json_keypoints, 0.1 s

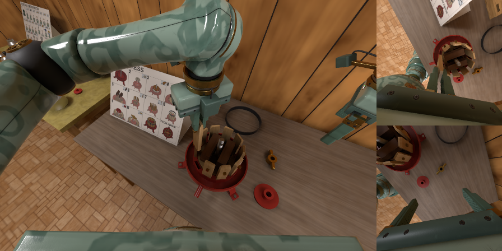R 365 -371 323, 1 1 -100, 70 -71 0, 110. L 356 -22 333, 1 0 -100, 41 -91 0, 9. Base. Camera 126 1 629, 61 1 -80, 1 -100 0
{"right": {"points": [363.9, -372.2, 443.0, 319.3, -325.2, 322.9, 410.8, -417.5, 323.2]}, "left": {"points": [355.3, -21.9, 453.0, 361.9, -34.6, 333.0, 350.0, -8.5, 333.0]}, "base": [0.0, 0.0, 0.000]}

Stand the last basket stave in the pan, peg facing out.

{"right": {"points": [363.9, -372.1, 443.0, 319.3, -325.2, 322.8, 410.8, -417.5, 323.1]}, "left": {"points": [355.9, -25.0, 405.6, 360.5, -33.8, 285.6, 352.4, -15.6, 285.6]}}
